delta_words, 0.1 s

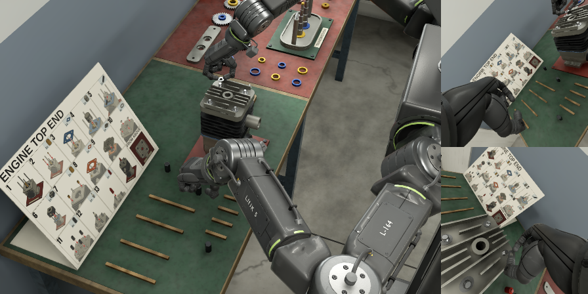R 4 928 1109, 10 100 -1, -99 10 3, 5, tips 15 25 91, 15 48 92, 6 37 54, -9 35 48, -18 35 44. L -35 883 708, 0 100 0, 79 0 -61, 11, tips 14 -23 91, 14 -56 92, 5 -36 62, -8 -34 55, -18 -33 50. Base. Camera 1954, 0 73 68, 100 -1 0

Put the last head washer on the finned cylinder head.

R left 1 down 2 near 6 close 4t501505498i501496498m500500500r500500500l500500500 L right 0 close 1t500500500i500500500m500500499r500500500l500500500 B500500500
